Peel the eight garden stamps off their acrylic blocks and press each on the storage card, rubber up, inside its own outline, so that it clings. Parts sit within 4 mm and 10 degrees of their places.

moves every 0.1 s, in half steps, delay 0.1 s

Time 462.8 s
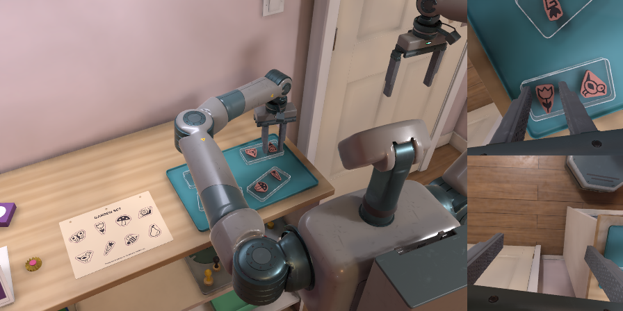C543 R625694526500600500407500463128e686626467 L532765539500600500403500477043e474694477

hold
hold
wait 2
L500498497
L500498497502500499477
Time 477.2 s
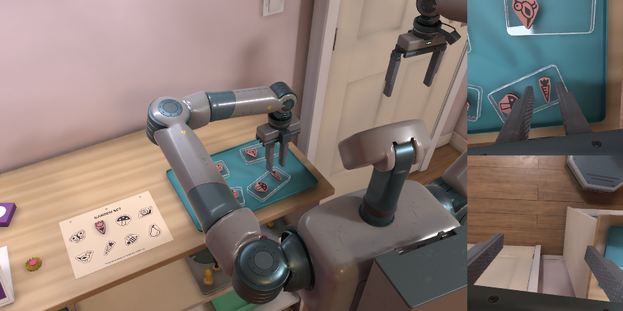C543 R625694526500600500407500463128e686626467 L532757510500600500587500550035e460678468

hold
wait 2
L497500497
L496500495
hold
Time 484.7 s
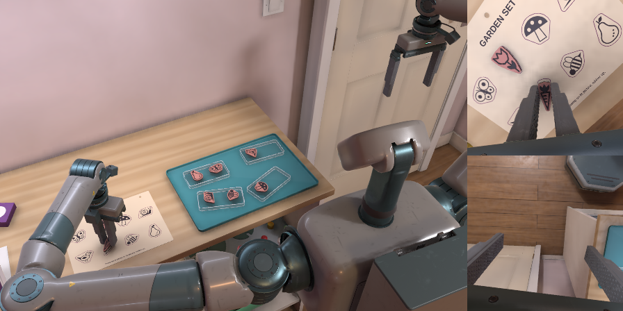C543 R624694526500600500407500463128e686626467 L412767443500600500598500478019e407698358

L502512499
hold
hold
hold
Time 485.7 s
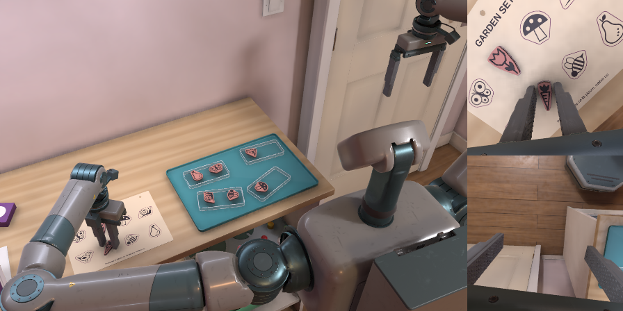C543 R624694526500600500407500463128e686626467 L412769443500600500598500478029e407698358

L502482499
L502480499
L503484497
hold
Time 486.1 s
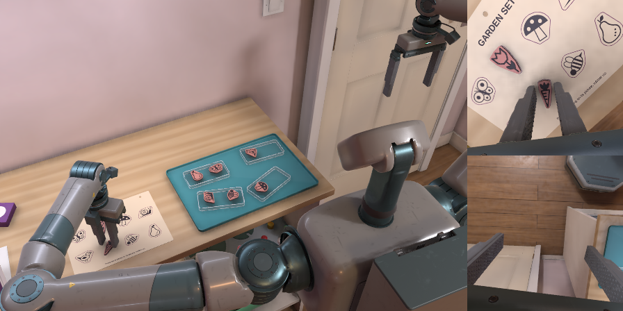C543 R624694526500600500407500463128e686626467 L412766443500600500598500478029e408698358

hold
hold
L502498499500500500471
hold
hold
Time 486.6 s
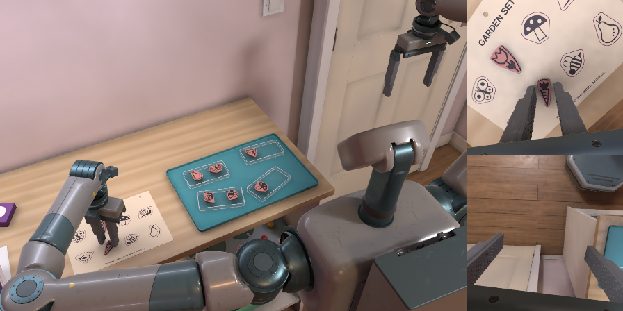C543 R624694526500600500407500463128e686626467 L412766443500600500598500478011e408698358

hold
L502500499
L502506499
L502510499
L502510499
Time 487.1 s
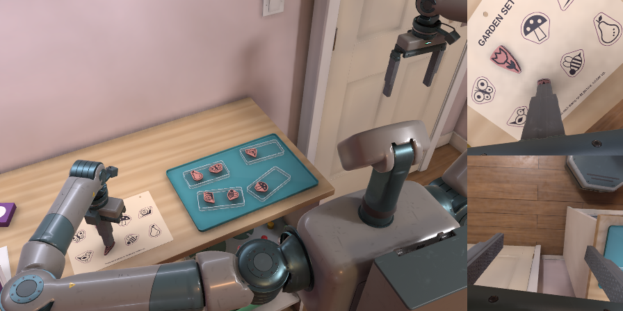C543 R624694526500600500407500463128e686626467 L412767443500600500598500478000e408698358

L502508499
L502506499
L502506499
hold
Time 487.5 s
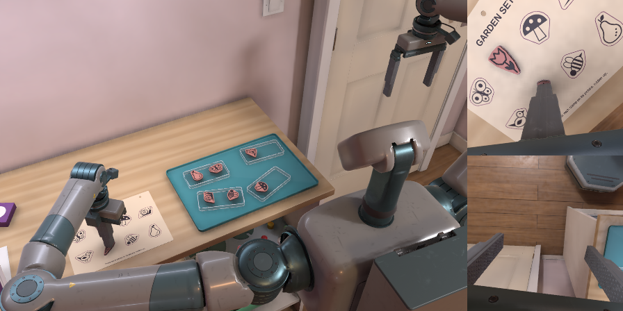C543 R625694526500600500407500463128e686626467 L412768443500600500598500478000e407698358

L502502499
L502494499
L499492493
L499492483
L499498480
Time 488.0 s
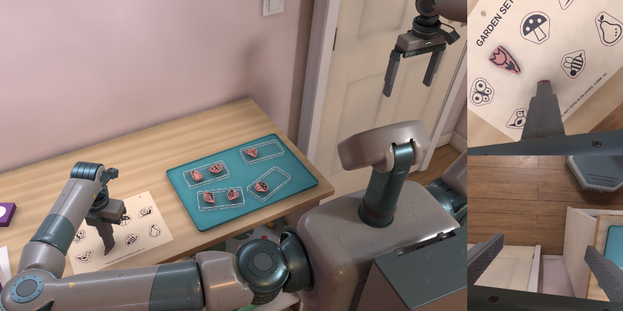C543 R624694526500600500407500463128e686626467 L412768443500600500598500478000e408698357

L500502484
L499506493
L499508498
L500506500
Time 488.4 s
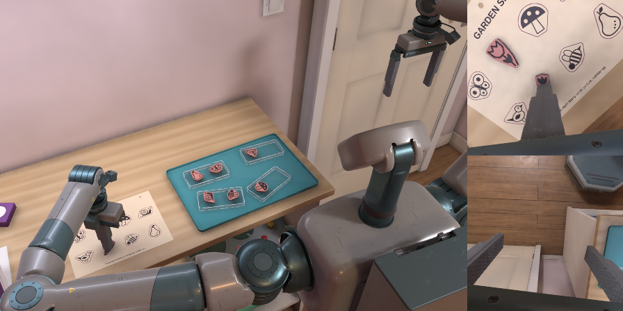C543 R624694526500600500407500463128e686626467 L412768440500600500598500478000e408699355

hold
hold
L500496500
L502482499500500500540
L504462502500498500540
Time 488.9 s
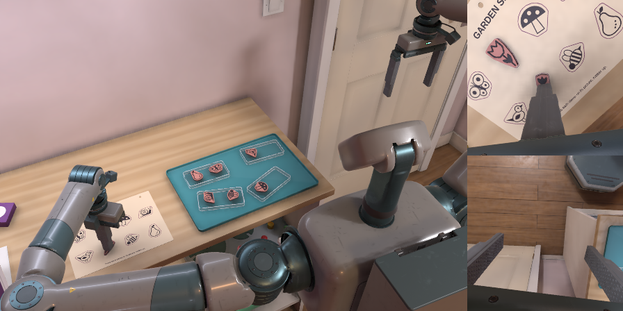C543 R624694526500600500407500463128e686626467 L412768441500600500598500478016e408699356

L512442506500494500530e500482510
L538430521500490500500e495472529
L564428538500486500500e493464552
L591442555500484500500e492460576
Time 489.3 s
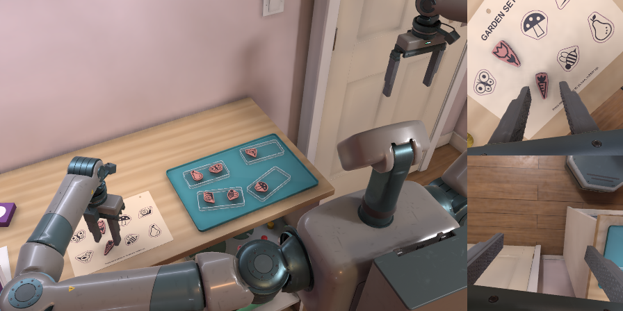C543 R624694526500600500407500463128e686626467 L415758443500600500598500482046e407695359

L604458565500484500500e493458590
L613474570500484500500e496460603
L616482571500484500500e502458614
L619490571500484500500e506458616
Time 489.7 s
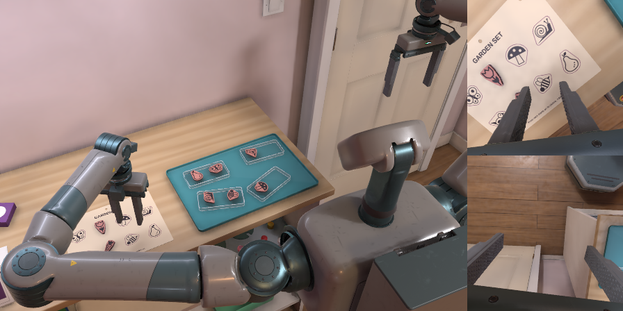C543 R624694526500600500407500463128e686626467 L433752454500600500600500492046e407688376

L618494572502482499500
L619498571502482499500
L618500572502484499500
L618504572500484497500e535470629
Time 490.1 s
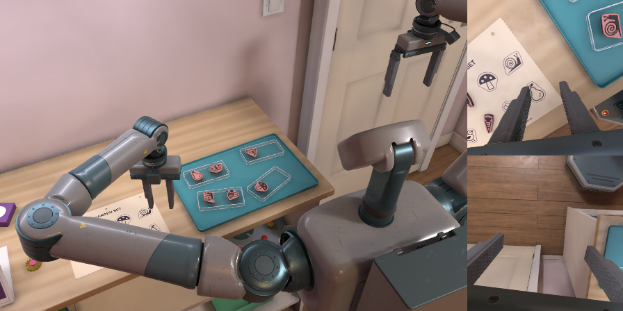C543 R624694526500600500407500463128e686626467 L453751467499600500600501503046e410681398

L613508570500484497500
L606514564502484499500
L592522554502486499500
L568528540502490499500
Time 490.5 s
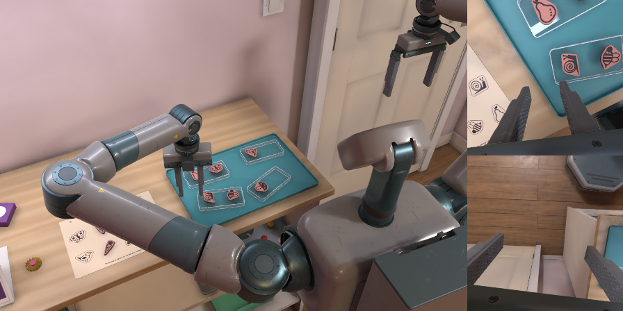C543 R625694526500600500407500463128e686626467 L473753480500600500599500512046e417678419

L544528526502492499500
L523520512
L508510504
hold
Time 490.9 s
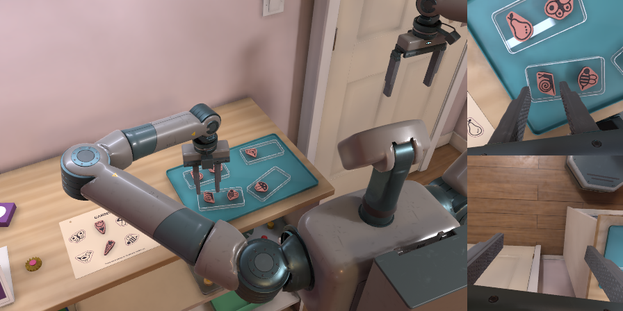C543 R625694526500600500407500463128e686626467 L480757484500600500599500517046e420679426

hold
hold
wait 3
L497500497
hold
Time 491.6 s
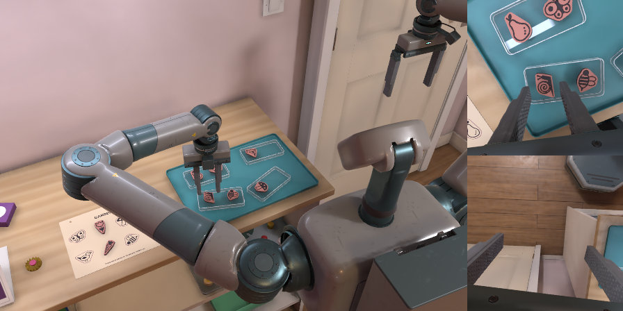C543 R625694526500600500407500463128e686626467 L480757484500600500599500517046e420679426

hold
L500498497
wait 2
L502516499
L502532499
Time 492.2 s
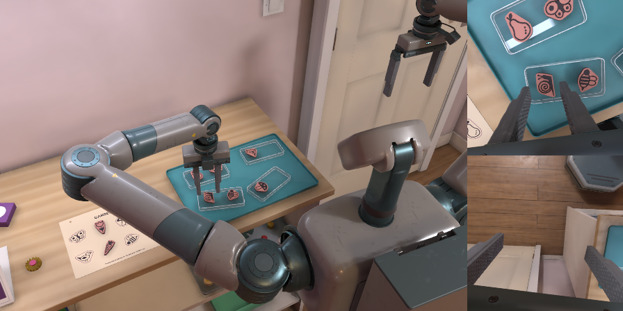C543 R625694526500600500407500463128e686626467 L480758484500600500599500517046e420679425

L502540499500498500500
L499532498e499514506
L500520497e502506506
L500510497
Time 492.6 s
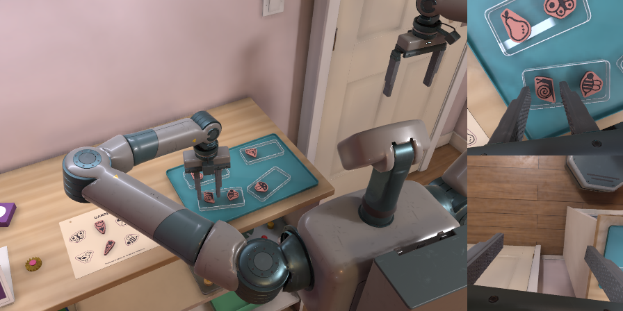C543 R625694526500600500407500463128e686626467 L480764484500600500598500518046e419682427

L502504499
hold
L499500498500500500477
hold
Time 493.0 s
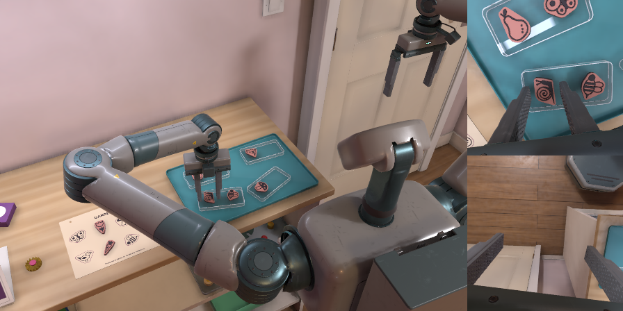C543 R625694526500600500407500463128e686626467 L480765484500600500598500518029e420682427

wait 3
L500498497500500500490
hold
hold
L500496497510500502500
L500492497518500503500
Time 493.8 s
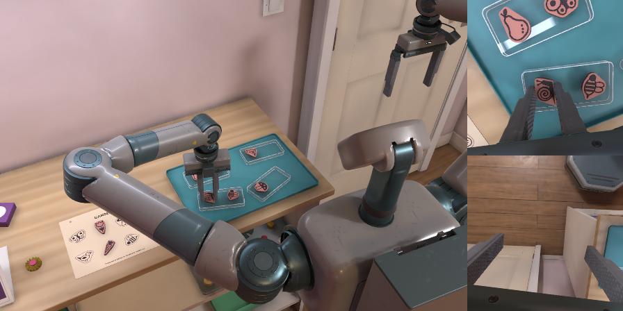C543 R625694526500600500407500463128e686626467 L480765484500600501598500518029e419682426

L500490497529500505500
L500486497532500505500
L500478497529500505500
L500468497521502504500
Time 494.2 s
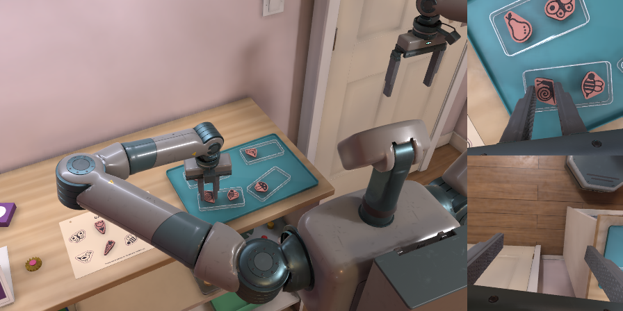C543 R625694526500600500407500463128e686626467 L480763484497598519598500518029e416682420

L499460498511512501500
L492454496503524500500
L470452491496538498500e485482450
L445454486492548499500
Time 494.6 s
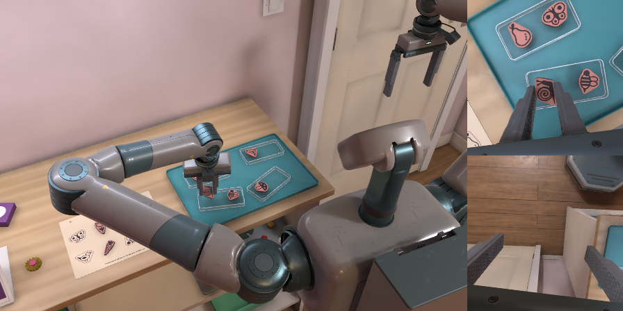C543 R625694526500600500407500463128e686626467 L479756484499597523600500506029e415680414

L422464480486556501500
L409478476483560504500
L403490476479562506500
L400496475478564508500
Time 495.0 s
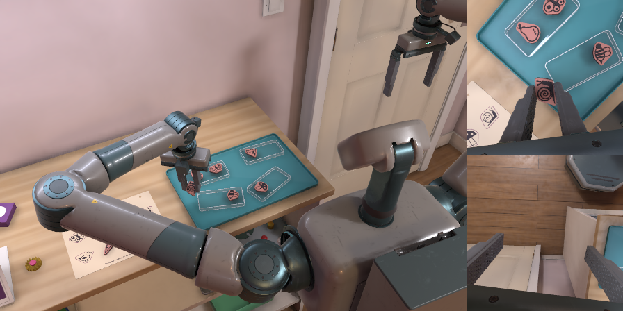C543 R625694526500600500407500463128e686626467 L464751480504599513596500471029e411681403

L399500477479564509500
L399504477483564511500e495506481
L397512478489564509500e493508472
L401520480495564507500
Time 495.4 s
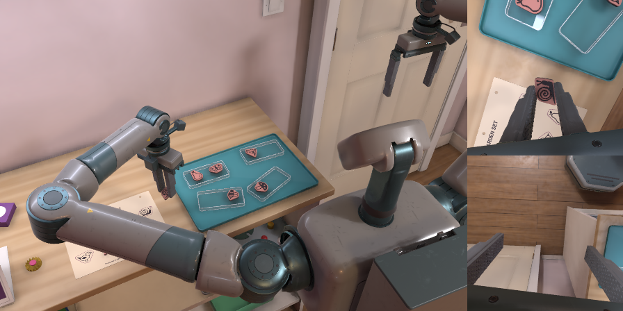C543 R625694526500600500407500463128e686626467 L446752476502600501578499437029e409682398

L417534483498560504500
L436544488500552503500
L461544493500540503500
L479538496500530503500
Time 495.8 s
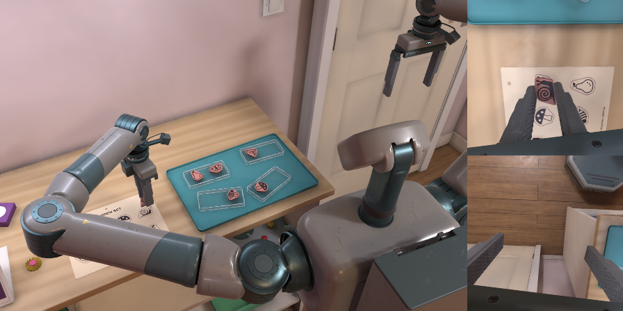C543 R624694526500600500407500463128e686626467 L433759474501600500553499415029e408687393

L493522498
L497510497500508500500
hold
hold
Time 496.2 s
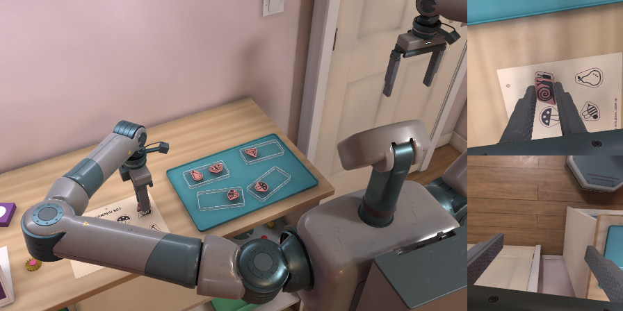C543 R624694526500600500407500463128e686626467 L432762474500600499547499412029e408689393

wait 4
L504496499
hold
hold
hold
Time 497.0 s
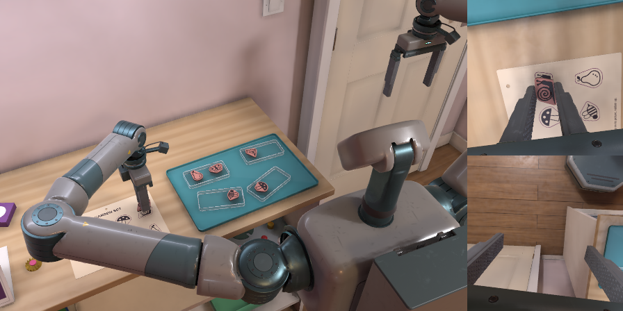C543 R624694526500600500407500463128e686626467 L433762474500600500547499412029e408688393

hold
L499514498
L499530498501502502500
L499536498
L500530500
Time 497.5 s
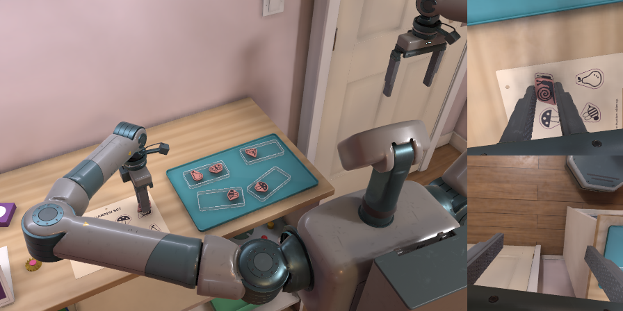C543 R624694526500600500407500463128e686626467 L432766474500600500546500411029e407690393

L500520500
L502514499
hold
hold
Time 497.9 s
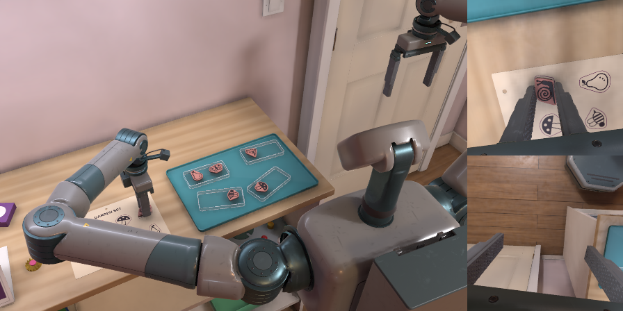C543 R624694526500600500407500463128e686626467 L432769474500600500546500411029e407691393

hold
hold
L502498499500500500510
hold
hold
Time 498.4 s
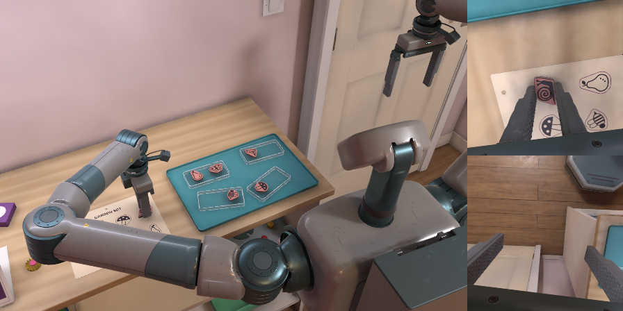C543 R624694526500600500407500463128e686626467 L432769474500600500546500411039e407691393

hold
L500494497
L500486497
L502480499
L503482497
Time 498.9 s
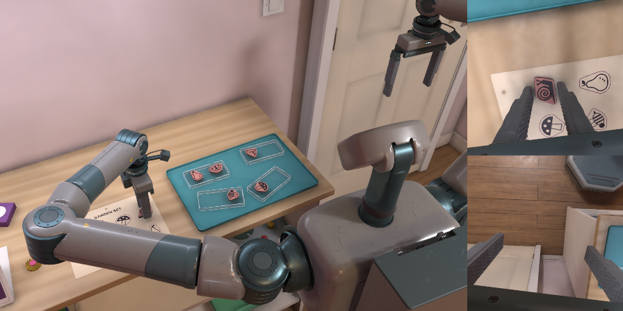C543 R624694526500600500407500463128e686626467 L432768474500600500546500411039e407691393

L504488499
L503494497
hold
hold
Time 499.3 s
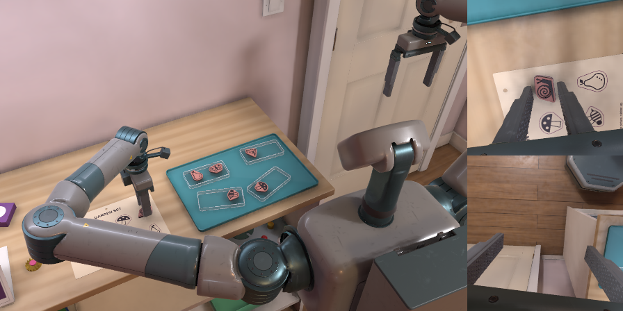C543 R624694526500600500407500463128e686626467 L433766474500600500546500411039e407691393

L502498499500500500461
hold
hold
hold
L500500497
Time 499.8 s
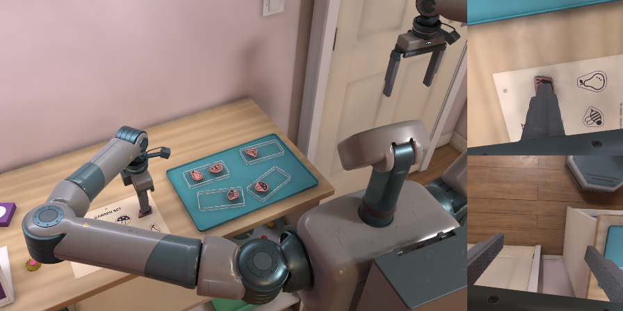C543 R624694526500600500407500463128e686626467 L433766474500600500546500411000e407690393

L500506497
L500510497
L502510499
L502508499
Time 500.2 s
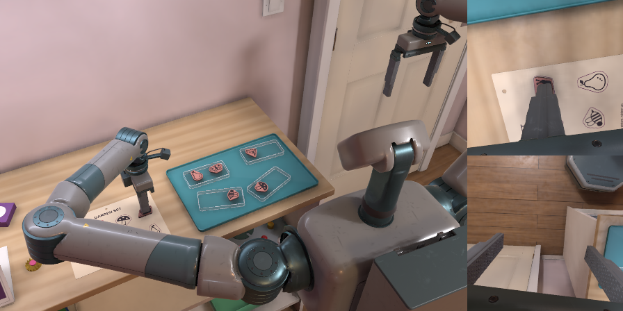C543 R624694526500600500407500463128e686626467 L433768474500600500546500411000e407691393

L502506499
hold
hold
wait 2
L502494499
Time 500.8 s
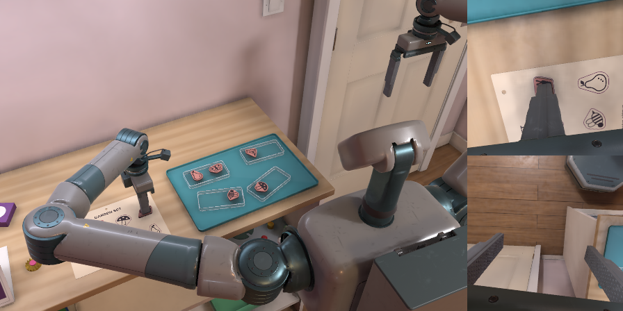C543 R625694526500600500407500463128e686626467 L433768474500600500546500411000e407691393

L502482499500500500540e501488502
L503462500500498500540e503480503
L509442505500498500540e505470509
L530428522500496500516
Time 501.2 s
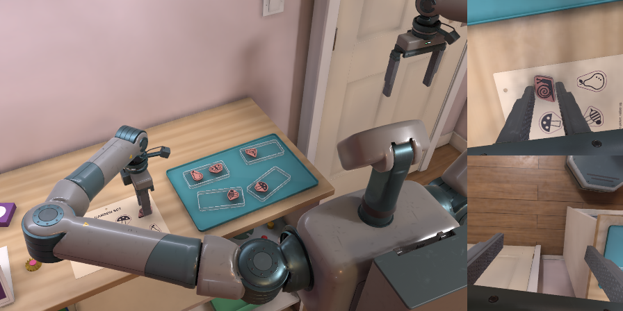C543 R624694526500600500407500463128e686626467 L433763474500600500547500412043e408689393

L556426540500494500500
L580440561500492500500
L595458573500490500500
L604476581500490500500
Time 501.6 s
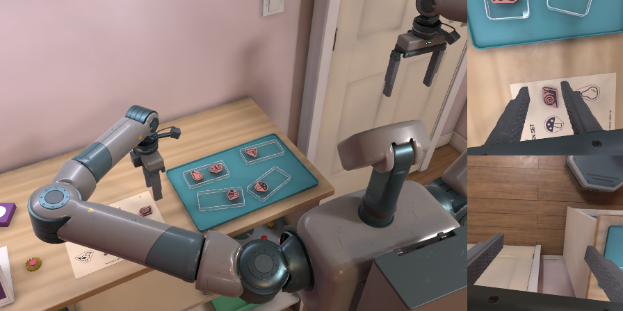C543 R625694526500600500407500463128e686626467 L445752484500600500550500414050e411682406

L607486581500490500500e546474614
L608492582500492500500e552474612
L607496581502492499500
L607502581502492499500
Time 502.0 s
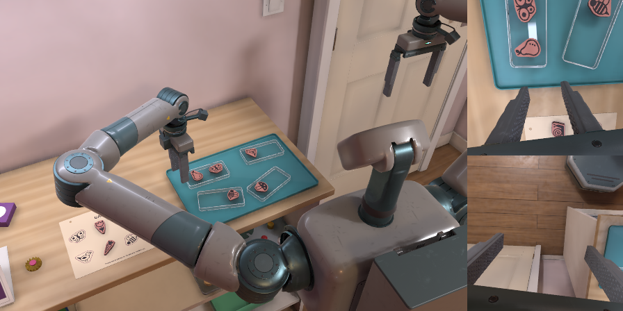C543 R625694526500600500407500463128e686626467 L463751498500600499555500417050e420678426

L603508579502490499500
L595514573503492500500
L582522563503492500500
L559528545
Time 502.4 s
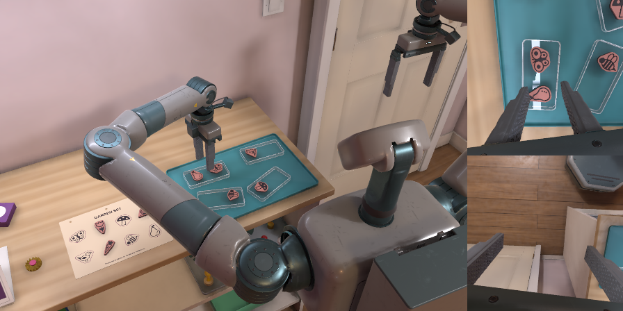C543 R625694526500600500407500463128e686626467 L480753512500600500559500420050e431678443

L537530529502496499500
L517522512
hold
hold
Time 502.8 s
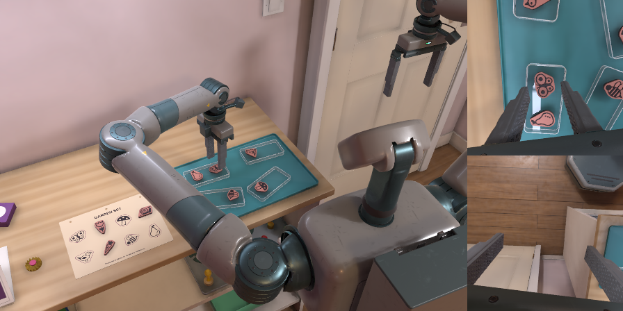C543 R625694526500600500407500463128e686626467 L485757516500600500561500421050e435681448

hold
L499498498
hold
L499508498
L500524497e503510507
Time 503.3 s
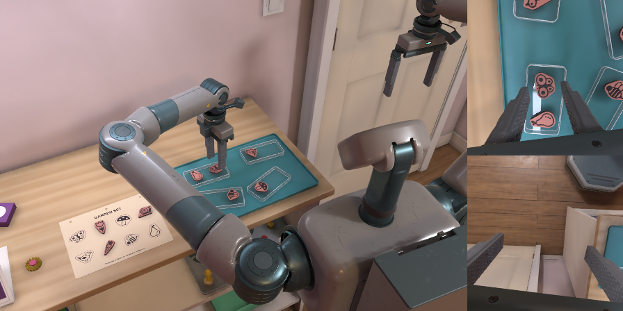C543 R625694526500600500407500463128e686626467 L485758516500600500561500421050e434681448

L500536497e503512507
L500536497500498500500e503514507
L499526498e502514506
L499516498e501514504
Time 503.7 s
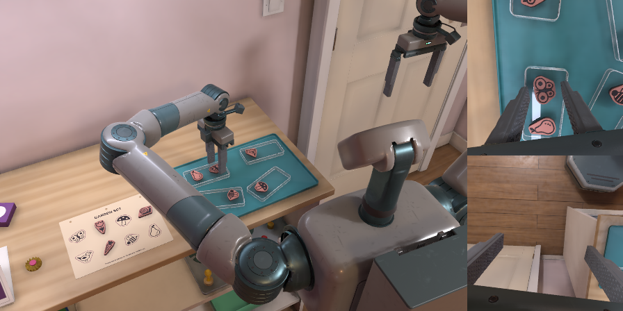C543 R625694526500600500407500463128e686626467 L485764516500600500561500421050e435683448

hold
L500502497
hold
L500500497500500500477
hold
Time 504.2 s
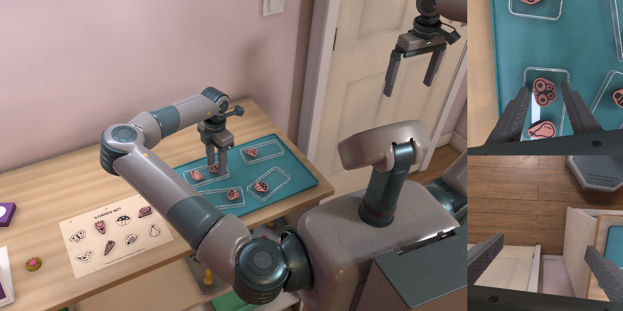C543 R625694526500600500407500463128e686626467 L485765516500600500562500421050e434684449

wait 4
L499498498500500500490
L499498498502500499500
L499494498507500492500
L499492498513500484500
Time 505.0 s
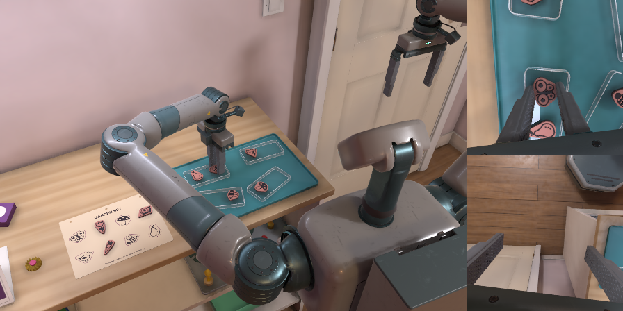C543 R625694526500600500407500463128e686626467 L485765516500600500562500421033e434684448

L497488497518500478500
L499486496520500476500
L499478496518500478500
L497470497513500481500
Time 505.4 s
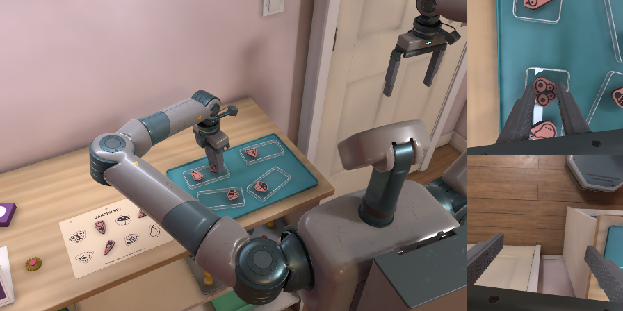C543 R625694526500600500407500463128e686626467 L485763516512599510562500421033e426687439

L491458492508500488500
L479452484
L452454467500498500500
L424460448497496503500
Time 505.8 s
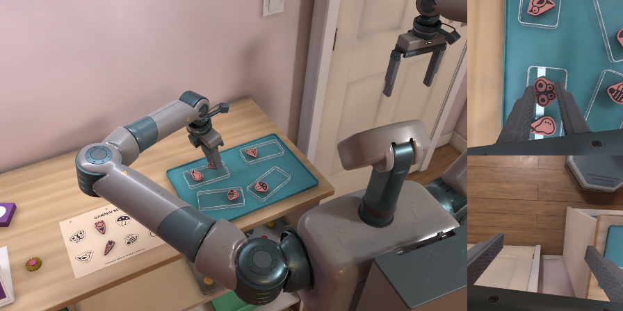C543 R625694526500600500407500463128e686626467 L483756514519597515562500421033e422686432

L402472433495494504500e461488423
L391478426493494508500e462488418
L389486423492494509500e466494420
L389492423490496510500e469500420
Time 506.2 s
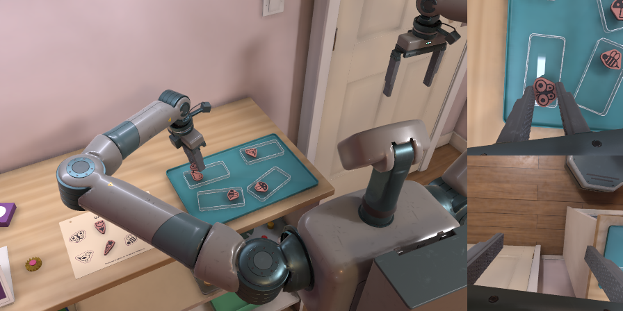C543 R625694526500600500407500463128e686626467 L466752503516598513564500423033e415684417

L387494424490496510500e473502422
L386496423489494512500e476504426
L386496423489494512500e479504427
L386498423489494512500e483504431
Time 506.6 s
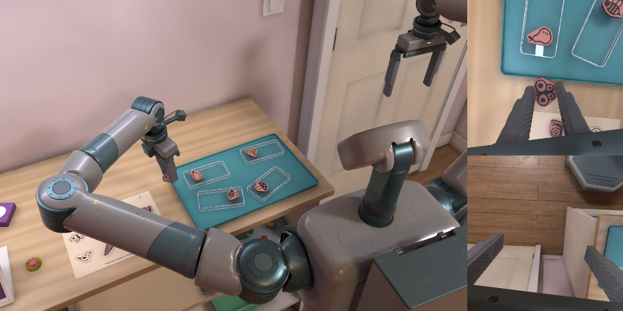C543 R625694526500600500407500463128e686626467 L444751488509599508567500426033e410684403

L387500424490496510500
L389502423490494510500
L389502423492494509500
L389504423493494508500
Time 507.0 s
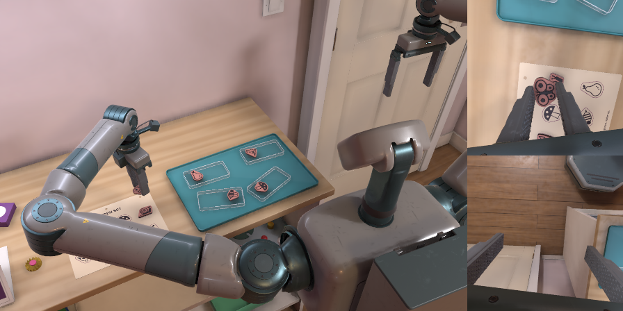C543 R624694526500600500407500463128e686626467 L427751477504600503569500428033e407687389

L390506424495496507500
L391508426497496505500
L391514426498494504500e497518436
L395518428498494501500e499516442
